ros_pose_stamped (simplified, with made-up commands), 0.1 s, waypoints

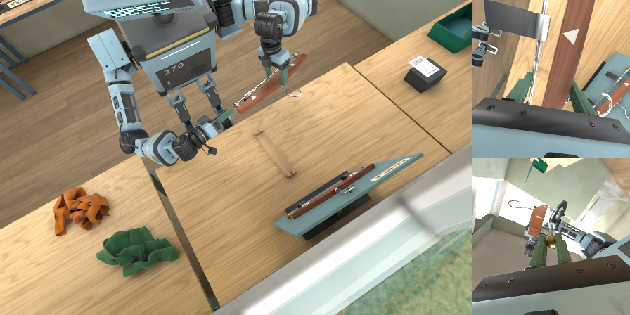R 491 42 284, -27 96 0, -70 -19 -69, 17. L 458 266 293, 20 5 -98, 94 27 21, 68. Base. Camera 1051 -110 1074, -43 10 -90, 46 88 -12
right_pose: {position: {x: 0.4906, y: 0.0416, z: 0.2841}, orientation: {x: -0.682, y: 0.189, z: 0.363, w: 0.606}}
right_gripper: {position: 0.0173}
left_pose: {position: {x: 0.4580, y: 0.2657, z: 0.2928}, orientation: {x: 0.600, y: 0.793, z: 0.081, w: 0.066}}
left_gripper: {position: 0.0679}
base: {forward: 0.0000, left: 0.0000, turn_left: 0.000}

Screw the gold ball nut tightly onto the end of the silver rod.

right_pose: {position: {x: 0.4897, y: 0.0435, z: 0.2846}, orientation: {x: -0.685, y: 0.189, z: 0.362, w: 0.603}}
right_gripper: {position: 0.0000}
left_pose: {position: {x: 0.4580, y: 0.2659, z: 0.2941}, orientation: {x: 0.599, y: 0.794, z: 0.081, w: 0.067}}
left_gripper: {position: 0.0281}
base: {forward: 0.0004, left: 0.0002, turn_left: 0.000}
